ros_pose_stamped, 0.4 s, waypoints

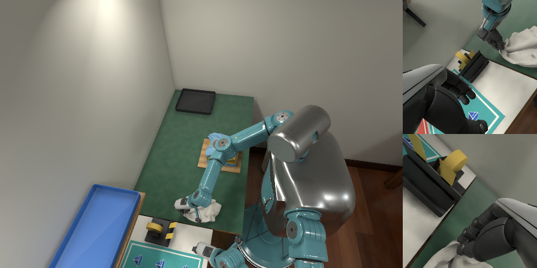R 544 84 47, 0 0 -100, 99 -14 0, 0, tips 15 37 125, 23 49 125, 5 49 127. L 404 290 153, 0 0 -100, -94 34 0, 40, tips 15 -19 124, 21 -75 126, 4 -74 125. Base. Camera 356 466 1195, 10 -61 -78, -99 -9 -5
right_pose: {position: {x: 0.5442, y: 0.0840, z: 0.0466}, orientation: {x: 0.756, y: 0.655, z: 0.000, w: 0.001}}
right_gripper: {position: 0.0000}
right_thumb: {thumb_x: 0.0153, thumb_y: 0.0367, thumb_z: 0.1254}
right_index: {index_x: 0.0231, index_y: 0.0491, index_z: 0.1253}
right_middle: {middle_x: 0.0047, middle_y: 0.0491, middle_z: 0.1268}
left_pose: {position: {x: 0.4041, y: 0.2901, z: 0.1526}, orientation: {x: -0.573, y: 0.820, z: 0.002, w: 0.001}}
left_gripper: {position: 0.0399}
left_thumb: {thumb_x: 0.0152, thumb_y: -0.0194, thumb_z: 0.1241}
left_index: {index_x: 0.0209, index_y: -0.0745, index_z: 0.1256}
left_middle: {middle_x: 0.0044, middle_y: -0.0742, middle_z: 0.1251}
base: {forward: 0.0000, left: 0.0000, turn_left: 0.000}

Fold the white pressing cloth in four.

right_pose: {position: {x: 0.5439, y: 0.0824, z: 0.0511}, orientation: {x: 0.756, y: 0.655, z: 0.000, w: 0.001}}
right_thumb: {thumb_x: 0.0173, thumb_y: 0.0581, thumb_z: 0.1176}
right_index: {index_x: 0.0194, index_y: 0.0383, index_z: 0.1209}
right_middle: {middle_x: 0.0049, middle_y: 0.0410, middle_z: 0.1226}
left_thumb: {thumb_x: 0.0154, thumb_y: -0.0192, thumb_z: 0.1241}
left_index: {index_x: 0.0209, index_y: -0.0747, index_z: 0.1253}
left_middle: {middle_x: 0.0044, middle_y: -0.0744, middle_z: 0.1252}
base: {forward: 0.0000, left: -0.0001, turn_left: 0.000}
